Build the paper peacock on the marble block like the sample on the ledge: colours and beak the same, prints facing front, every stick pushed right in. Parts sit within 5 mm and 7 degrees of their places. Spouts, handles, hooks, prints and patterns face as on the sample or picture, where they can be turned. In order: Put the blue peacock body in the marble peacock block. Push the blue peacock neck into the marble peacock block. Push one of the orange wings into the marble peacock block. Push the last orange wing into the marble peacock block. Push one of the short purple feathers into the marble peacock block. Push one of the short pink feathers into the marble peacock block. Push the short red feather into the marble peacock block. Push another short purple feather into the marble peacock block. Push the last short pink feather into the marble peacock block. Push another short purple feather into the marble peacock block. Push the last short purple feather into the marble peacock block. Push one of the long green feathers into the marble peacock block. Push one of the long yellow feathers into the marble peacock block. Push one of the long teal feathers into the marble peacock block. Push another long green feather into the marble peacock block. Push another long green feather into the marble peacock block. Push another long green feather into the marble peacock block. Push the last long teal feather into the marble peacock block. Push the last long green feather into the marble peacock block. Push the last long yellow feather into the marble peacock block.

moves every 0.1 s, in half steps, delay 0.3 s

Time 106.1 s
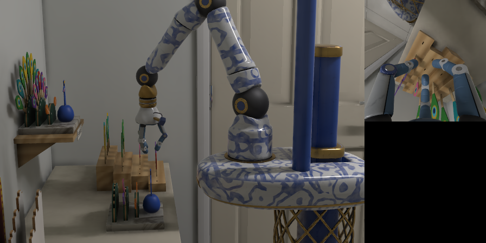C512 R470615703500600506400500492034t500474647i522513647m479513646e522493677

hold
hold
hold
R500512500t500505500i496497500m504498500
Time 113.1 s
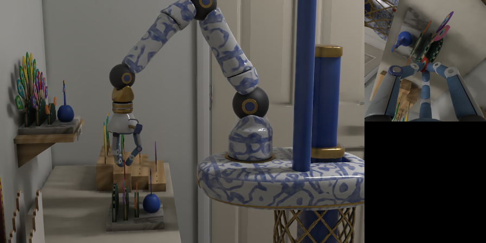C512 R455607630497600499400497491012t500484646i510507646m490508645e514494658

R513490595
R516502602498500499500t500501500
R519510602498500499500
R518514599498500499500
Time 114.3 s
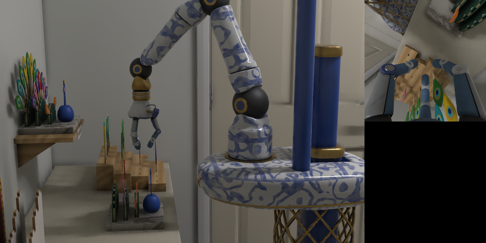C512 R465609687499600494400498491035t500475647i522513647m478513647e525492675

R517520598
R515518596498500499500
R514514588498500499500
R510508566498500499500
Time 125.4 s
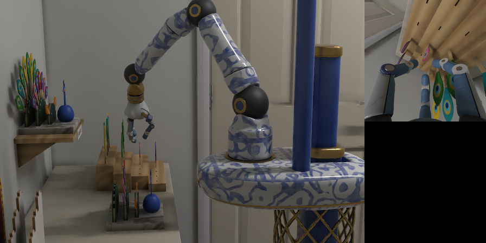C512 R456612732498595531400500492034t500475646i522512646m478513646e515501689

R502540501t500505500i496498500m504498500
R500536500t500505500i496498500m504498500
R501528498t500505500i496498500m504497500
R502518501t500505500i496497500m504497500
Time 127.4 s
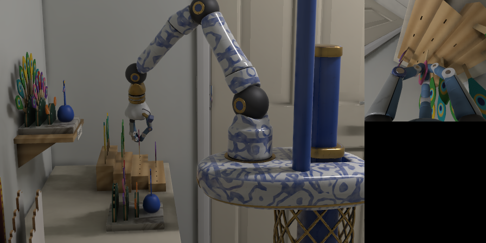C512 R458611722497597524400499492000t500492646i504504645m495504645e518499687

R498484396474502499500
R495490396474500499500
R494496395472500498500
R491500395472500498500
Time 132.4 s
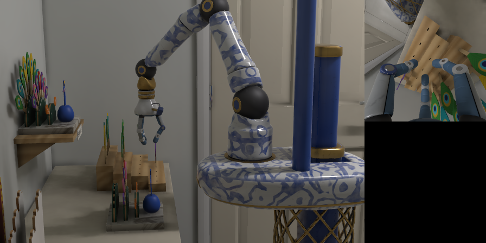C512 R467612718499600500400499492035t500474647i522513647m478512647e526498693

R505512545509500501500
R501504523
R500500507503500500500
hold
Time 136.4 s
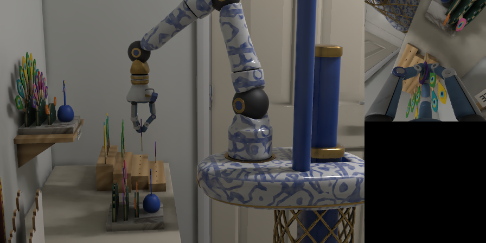C512 R463593679499600497400498492000t500492646i505504646m495504646e532488670

R475510418488500499500
R479532433492500501500
R487558446494500501500
R493574458
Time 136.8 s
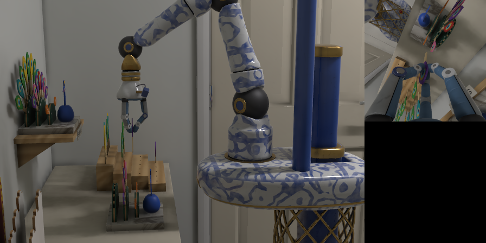C512 R458589657499599487400498492000t500492646i505504646m495504646e530489669

R495564472
R498542482
R501520491
R501506498
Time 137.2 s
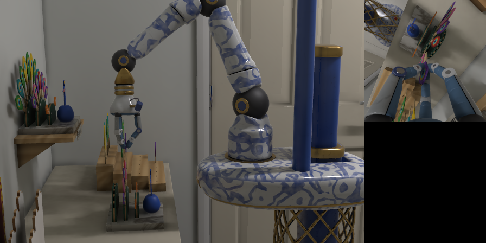C512 R454600645500598483400498492000t500492646i505504646m495504646e520493671

hold
hold
R501506496502500501500
R500514493503502500500
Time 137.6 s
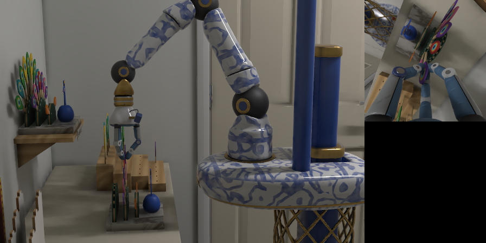C512 R454606642499598482400498492000t500492646i505504646m495504646e516495672

R501518491503502500500
R500518493
R502518494
R502516494
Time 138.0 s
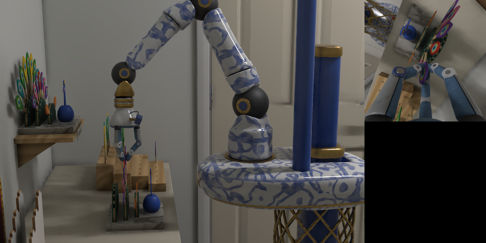C512 R454608642499599483400498493000t500492646i505504646m495504646e515495672

R499516494
R499518494i466479463
R500520493
R500520493
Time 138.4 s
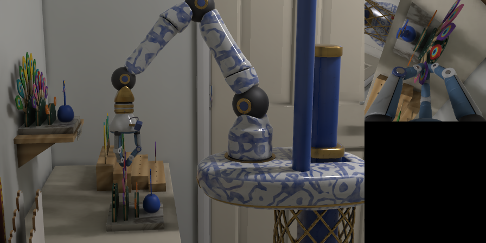C512 R454611640499599484400498493000t500492646i505504646m495504646e513496671

R500518493
R499516494
hold
R500506497
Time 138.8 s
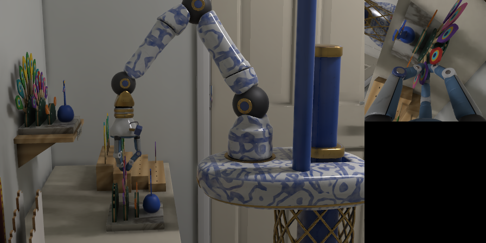C512 R454615639499599484400498493000t500492646i505504646m495505646e510497671

hold
Rt500530477
Rt500524484i472482474m529482474
R500502500t500509495i489493493m511493493
R500500500t500499500i501500500m500500501
R497498500t500499500i501500500m499500500
R496494502t500499500i501501500m499501500
R497478508t500499499i501501499m498501499
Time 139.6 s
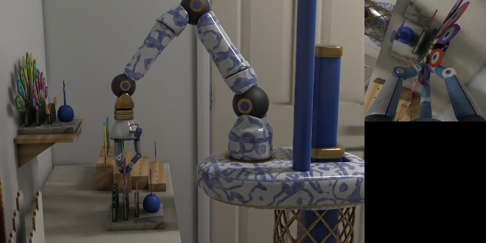C512 R454616639499599484400498493000t500491646i505505646m495505646e509498671

R500460514t500496499i504503499m494503499e527486507
R500450524t500488499i510505500m489505500e534482507
R501450537502500501500t500484500i513506500m486506500e538482505
R505458562504500501500t500490501i511505501m489505501
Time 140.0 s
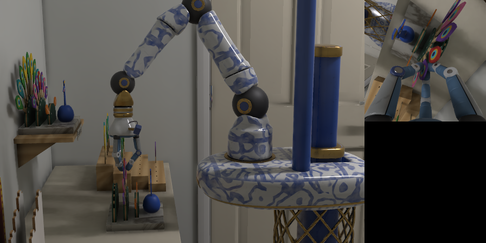C512 R454613640499599484400498493005t500488646i508506646m493506646e511497671

R509470587506500499500
R512484604508500499500
R513494610512500501500
R514504608514500500500i501500500
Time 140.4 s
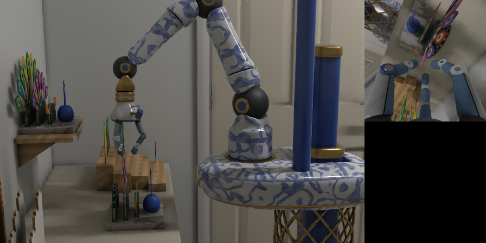C512 R455603651498599486400497493032t500474646i520512646m480512646e519493673

R517510608514500500500
R517514608517500500500
R517516608519500501500
R517520608520500499500
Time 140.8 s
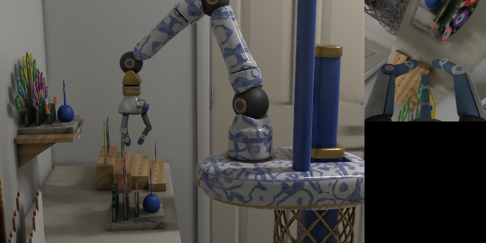C512 R458602675498600494400498493034t500475647i521513647m479513647e525492675

R517524608520500499500
R516524605522500501500e494510525
R516524605526500501500e493510524
R516524605526500501500
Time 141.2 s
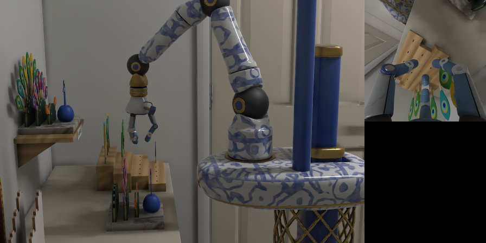C512 R462606698498600507400498493035t500475647i522513647m478513647e525493679

R514524605526500501500
R512524607528500502500
R512524607529500501500
R512520601529498501500
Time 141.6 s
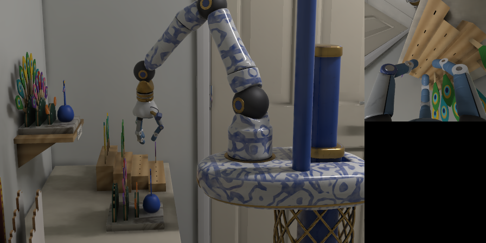C512 R465611722497597523400499492035t500475647i522513647m478513647e523495685

R509516595528498502500
R507510573522500503500
R502508548516500502500
R498504523
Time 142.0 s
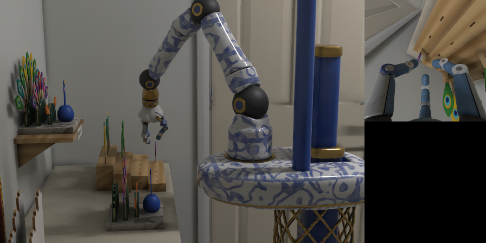C512 R468616745497591542400500492035t500475647i522513647m478513647e518499689

hold
hold
hold
hold
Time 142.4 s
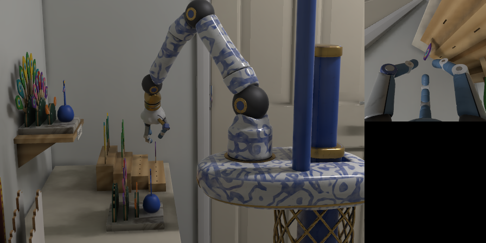C512 R469617755496587549400500492035t500475647i522513647m478513647e514502690

R500512500t500503500i498499500m502498500
R502524501t500505500i496497500m504497500
R502534501t500505500
R503540500t500505500i496497500m505497500
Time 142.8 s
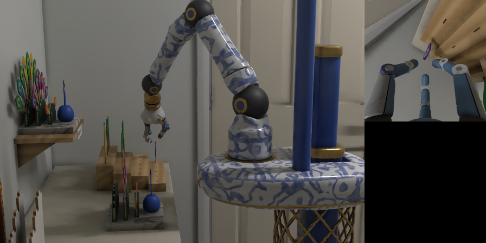C512 R469618754496587550400500492035t500475647i522513647m478513647e514502690

R503540500t500505500i495498500m505497500
R501536498t500505500i495498500m505497500e477520505
R503530500t500505500i495498500m505497500e481516506
R500520500t500505500i495497500m505497500e486512502
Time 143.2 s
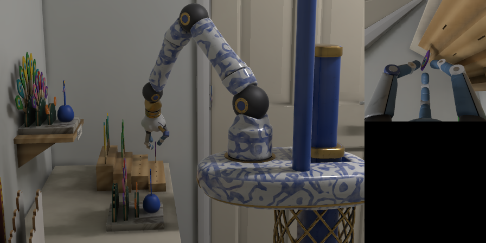C512 R470626755496587549400500492024t500481647i518510647m483510647e509505691

R500510500t500505500i495497500m505497500e493506500
R502502501t500505500i495497500m505497500e498502499
Rt500505500i495497500m505497500
Rt500500499i495497500m501499500
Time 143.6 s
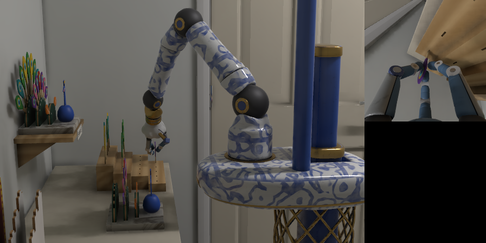C512 R470631754496587549400500492011t500487647i512507647m488507647e505509692

Rt500499499i495496499
R503496500t500509496i491494494m510493494
R503482500t500522488i478486482m525485481
R501466498t500533478i468480467m536479465
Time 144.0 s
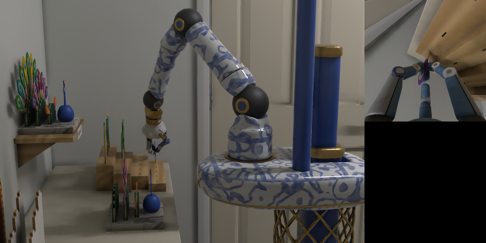C512 R470631755496587549400500492005t500489647i508505648m492505648e505509692

R500460493t500533475i465479461m537478460
R500460486496500499500m536478461
R503466461487500498500i466479462
R505476430478500499500
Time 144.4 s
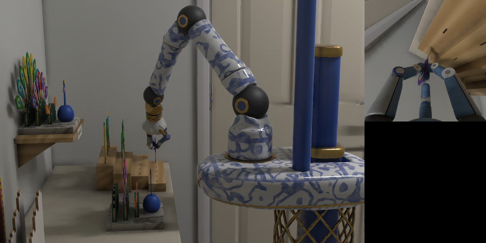C512 R470626754496587550400500492000t500491646i505504646m495504646e507507691

R504484407471500499500
R505490396468500497500
R503494392466500496500
R497496390465500497500e528490505
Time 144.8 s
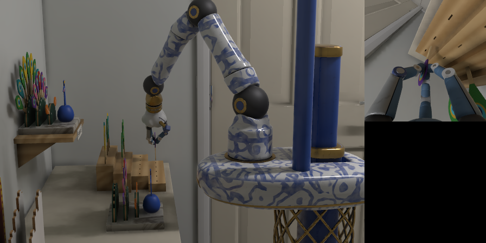C512 R471620743496592540400499492000t500492646i505504646m495504646e516501689

R493498389464500499500e523494509
R489498391464500499500e515498510
R484498391463500496500e504504515
R479500392463500496500
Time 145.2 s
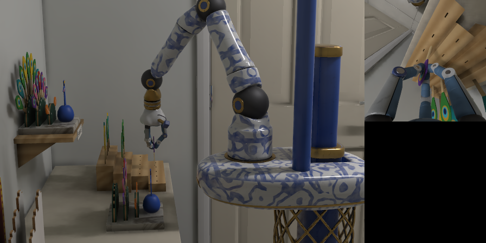C512 R471618719498598517400499492000t500492646i505504646m495504646e523497688

R472502394462500498500
R464504396461500499500
R459506399461500499500
R455508402462500498500
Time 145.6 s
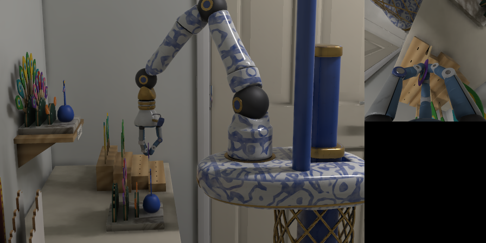C512 R467618695500600492400499492000t500492646i505504646m495504646e524497690

R452510412465500497500
R454512423470500498500
R468512445478500499500
R485512465
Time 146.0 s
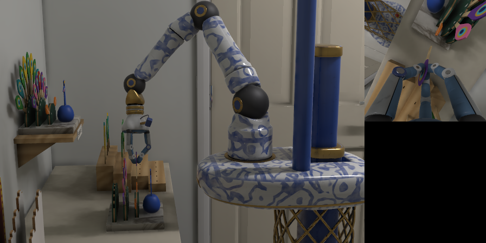C512 R458619673501594466400498492000t500492646i505504646m495504646e518503696

R496508485
hold
hold
R500500500
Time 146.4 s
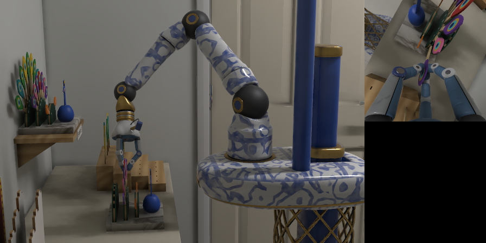C512 R452621662502589455400498492000t500492646i505504646m495504646e511511701

R500502497
R501506491500502500500
R502512487
R504514483500502500500e495508504
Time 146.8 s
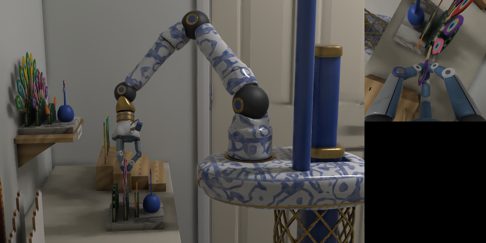C512 R452622662502589455400498492000t500492646i505504646m495504646e511511701

R503514482
R503512482
R501510481
R501512478
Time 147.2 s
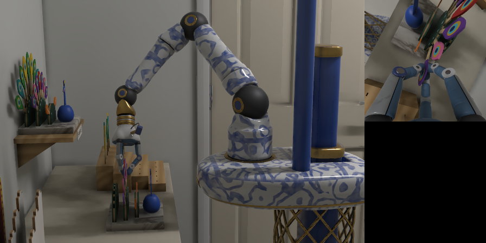C512 R453624659501589455400498493000t500492646i505504645m495504646e509512701

R501512478
R501512481
R501510481
hold
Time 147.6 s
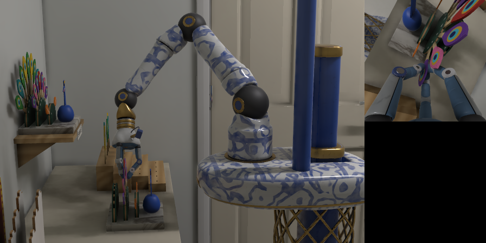C512 R453626656501589455400498493000t500492646i504504645m495504646e508513701

R500504493t500531477i466479463
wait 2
R499502494t500517490i480487484m521487484
R498500499t500500499i499500500m501500500
R497500500t500499500i501500500m499500500
R496498502t500499500i501501500m499501500
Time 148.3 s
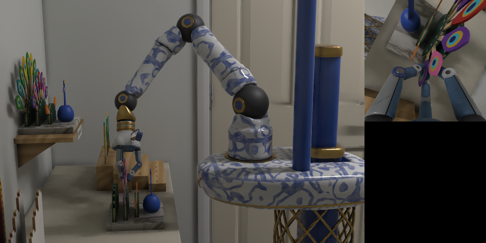C512 R453627654501589455400498494000t500492646i504504645m495504646e506513700

R494488518t500499499i501501499m499500499
R496474537t500499499i501501499m499501499
R492456556t500492500i508504500m492504500
R484438564503500500500t500484500i513506500m487506500
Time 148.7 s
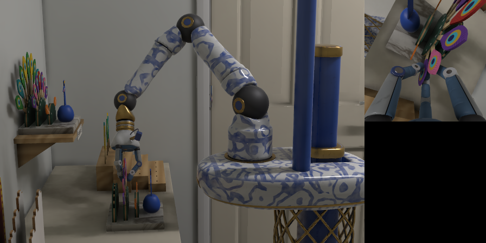C512 R453627655501589455400498493004t500489647i507506646m493506647e506513700

R473424562508498499500t500483500i513506501m487506501
R467416557511498498500t500492500
R464416561513498499500t500499500
R469422571513498499500m498501500
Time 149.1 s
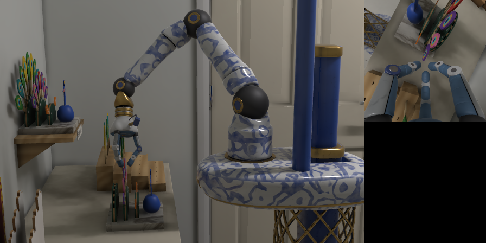C512 R450616667501590456400498493022t500478646i515510646m485510646e512510701

R481438582511500498500i501500500
R492456587510500500500i501500500
R501474572507498500500e507506517
R502488548
